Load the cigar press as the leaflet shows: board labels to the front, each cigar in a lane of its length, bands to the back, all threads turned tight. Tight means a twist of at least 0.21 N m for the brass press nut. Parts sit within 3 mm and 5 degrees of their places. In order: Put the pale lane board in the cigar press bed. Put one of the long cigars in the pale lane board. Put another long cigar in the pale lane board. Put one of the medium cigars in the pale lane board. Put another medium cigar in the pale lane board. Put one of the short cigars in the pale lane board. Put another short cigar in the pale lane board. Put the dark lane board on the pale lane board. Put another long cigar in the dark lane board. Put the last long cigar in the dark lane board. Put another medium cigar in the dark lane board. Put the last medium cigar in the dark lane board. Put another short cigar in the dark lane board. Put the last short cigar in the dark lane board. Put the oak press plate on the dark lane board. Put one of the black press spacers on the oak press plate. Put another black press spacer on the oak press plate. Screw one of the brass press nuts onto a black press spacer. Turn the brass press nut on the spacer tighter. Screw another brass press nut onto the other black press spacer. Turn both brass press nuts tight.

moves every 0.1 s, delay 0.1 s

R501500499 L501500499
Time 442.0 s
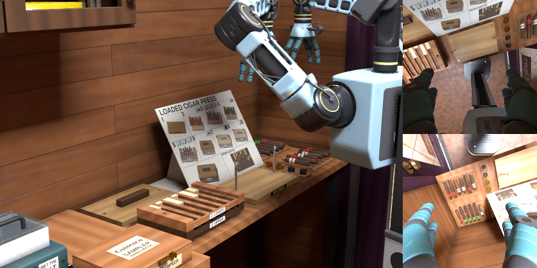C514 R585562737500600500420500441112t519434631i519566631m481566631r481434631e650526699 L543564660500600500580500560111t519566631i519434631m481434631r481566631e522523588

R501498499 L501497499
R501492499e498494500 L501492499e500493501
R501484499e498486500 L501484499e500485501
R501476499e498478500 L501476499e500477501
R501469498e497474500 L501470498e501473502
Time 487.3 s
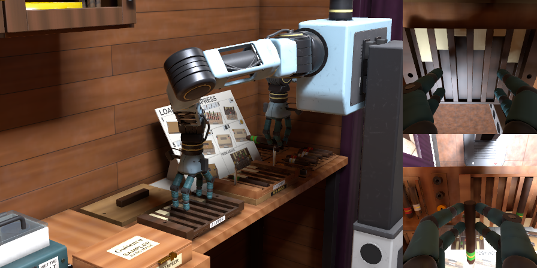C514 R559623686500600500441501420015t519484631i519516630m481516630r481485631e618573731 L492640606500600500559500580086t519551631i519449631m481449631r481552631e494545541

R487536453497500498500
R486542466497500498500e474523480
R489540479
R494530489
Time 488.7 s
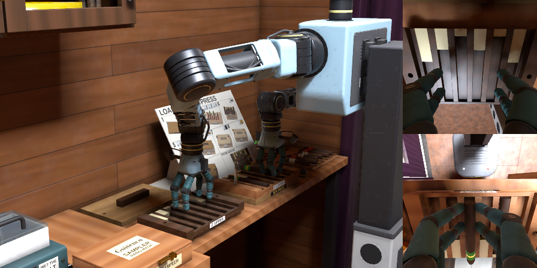C514 R554641669503600497441499420015t519484631i519516630m481516630r481485631e608583723 L492640606500600500559500580086t519551631i519449631m481449631r481552631e494545541

hold
R502503500
R502507500
R502509500
R502509500
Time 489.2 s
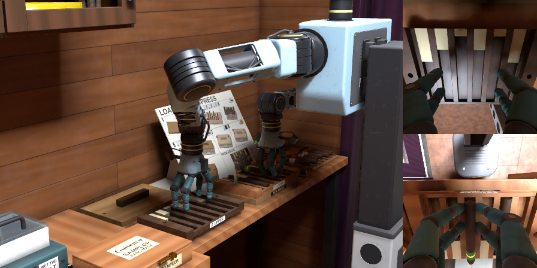C514 R554642669503600497440500420015t519484631i519516630m481516630r481485631e608583723 L492640606500600500559500580086t519551631i519449631m481449631r481552631e494545541

hold
hold
hold
hold
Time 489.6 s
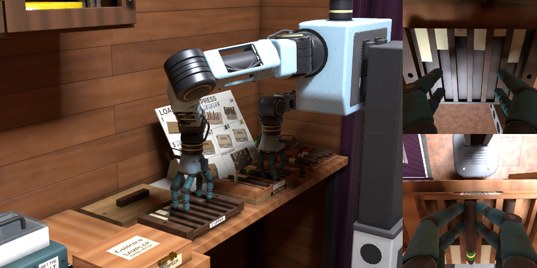C514 R554644669503600497441500420015t519484631i519516630m481516630r481485631e609584722 L492640606500600500559500580086t519551631i519449631m481449631r481552631e494545541

Rt500502499i500497499m500497499r500504499
Rt500499500i500499500m500499500r500499500
Rt500498500i500502500m500502500r500498500
Rt500497500i500503500m500503500r500497500
hold
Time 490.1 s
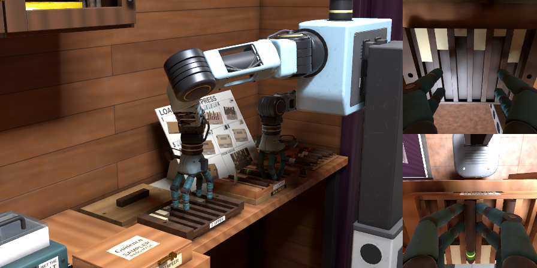C514 R554644669503600497441500420019t519482631i519517631m481518631r481483631e609584722 L492640606500600500559500580086t519551631i519449631m481449631r481552631e494545541

Rm500501500
Rr500498500
R501499500
R501495500
R501487500r500499500
R506484506t500499500i500501500m500501500
